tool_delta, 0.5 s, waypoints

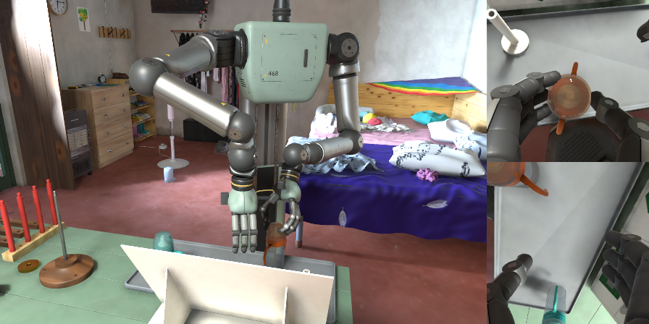R 1 489 852, 0 100 0, 12 0 -99, 85, tips 0 -52 145, 23 50 146, 0 50 147, -23 50 147. L 108 509 943, -25 83 -50, -90 -1 44, 45, tips 0 34 144, 23 -17 146, 0 -29 146, -23 -26 146. Base. Camera 645, 0 31 95, 100 -1 0

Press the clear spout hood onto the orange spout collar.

R501500500500500499500t500500500i500500500m500500500r500500500 L502500496501499499485t500491499i500505498m500505499r500505500 B500501500
